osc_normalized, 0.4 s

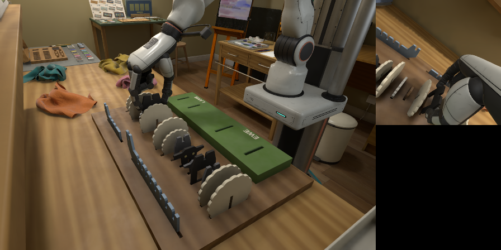R 673 -6 102, 0 0 -100, 100 1 0, 36, tips 22 26 176, 22 105 178, 9 61 96, -14 58 85, -30 57 77. Camera 912 583 405, -45 -72 -52, -86 52 3

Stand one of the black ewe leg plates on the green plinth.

[-0.085, 0.088, 0.458, 0.000, 0.000, 0.000, 0.68, 0.000, 0.000, 0.000, 0.000, 0.000, 0.000, 0.000, 0.006, -0.023, 0.001, 0.004, -0.022, -0.003, 0.007, -0.018]
